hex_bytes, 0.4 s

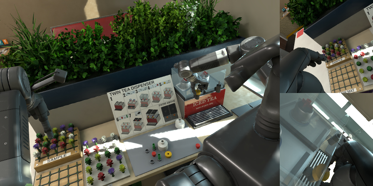R 263 655 905, 3 100 1, 91 -3 42, 18, tips 15 23 125, 15 67 125, 6 45 70, -10 42 62, -22 41 56. L -328 357 410, 0 100 0, 51 0 -86, 96, tips 15 12 123, 21 -106 124, 4 -106 125, -13 -107 122, -28 -104 102. Base. Camera 1670, -7 56 82, 99 13 0

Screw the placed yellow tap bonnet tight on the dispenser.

80B804807800800800C3F7537E97FA8A780C7FD8008008008008008008008008008057F0803800800800000800800800800800800800800800800800800800800800800800800
